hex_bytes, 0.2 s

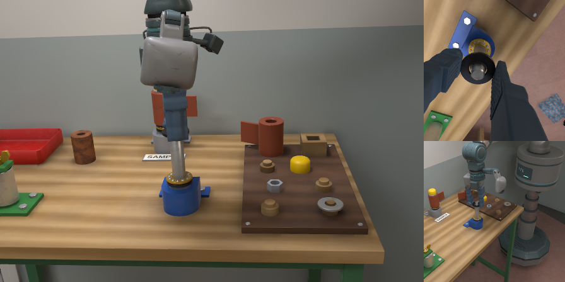R -66 265 674, 2 99 -10, 17 -10 -98, 42. Camera 399, -2 39 92, 100 5 0

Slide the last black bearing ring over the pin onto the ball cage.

8017FD832800800800A58
